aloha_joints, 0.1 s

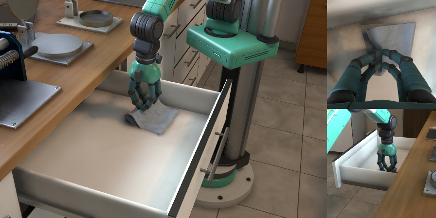R joints -25 48 78 0 55 -93, 587 242 785, 0 0 -100, -47 88 0, 0, tips 18 -7 148, 18 9 148, -18 8 148, -18 -7 148. Torso joints 656. Camera 1143 1090 1433, -50 -67 -55, -82 57 5
[-0.431, 0.831, 1.356, -0.001, 0.954, -1.625, 0.00, 0.018, -0.007, 0.148, 0.018, 0.009, 0.148, -0.018, 0.008, 0.148, -0.018, -0.007, 0.148, 0.656]

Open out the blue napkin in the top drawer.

[-0.407, 0.874, 1.329, -0.001, 0.936, -1.711, 0.00, 0.018, 0.003, 0.143, 0.018, -0.007, 0.142, -0.018, -0.006, 0.141, -0.018, 0.008, 0.142, 0.656]
